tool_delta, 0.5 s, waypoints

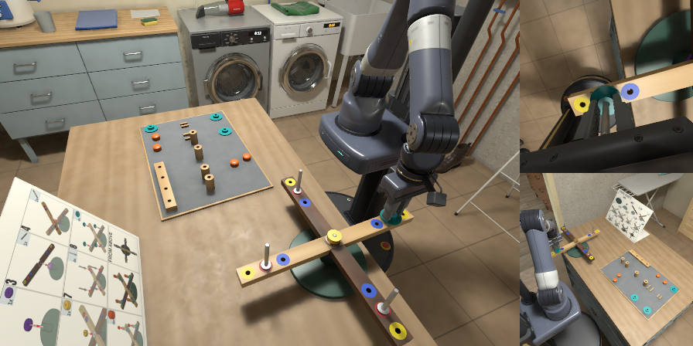R 326 526 445, 0 100 0, -92 0 -39, 23. Base. Camera 636, 1 67 74, 100 -2 0

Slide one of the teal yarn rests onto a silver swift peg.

R501500500500500500513 B500500500
